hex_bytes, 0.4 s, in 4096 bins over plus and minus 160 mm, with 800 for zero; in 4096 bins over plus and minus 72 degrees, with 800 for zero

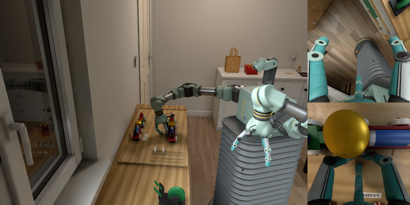R 76 885 1548, 26 97 -1, -53 13 -84, 24, tips 0 -20 146, 17 10 147, -17 10 147. L 406 566 836, 0 100 0, -96 0 29, 142, tips 0 82 147, 71 -41 147, -71 -41 147. Base. Camera 1697, 0 39 92, 100 0 0

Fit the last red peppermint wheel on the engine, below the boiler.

7ED80D77C800800800D4D800800800800800800800800800803803802800800800000800800800800800800800800800800800800
